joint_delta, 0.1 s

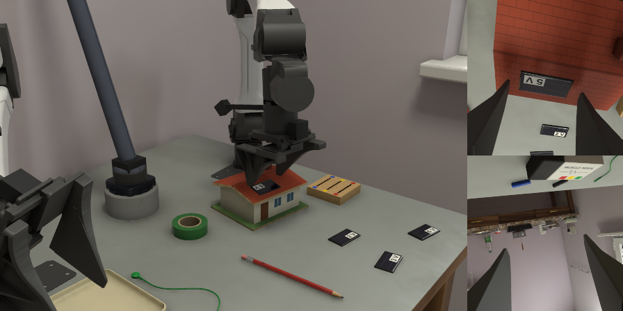R joints -36 -50 151 32 45 -33, 282 -333 119, 84 27 -47, -31 95 0, 75. L joints 44 -2 114 64 92 31, 219 121 82, 7 -2 -100, 24 97 0, 69. Camera 670 -586 448, -55 75 -37, 81 59 -1

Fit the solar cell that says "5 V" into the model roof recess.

L508481468549501508500
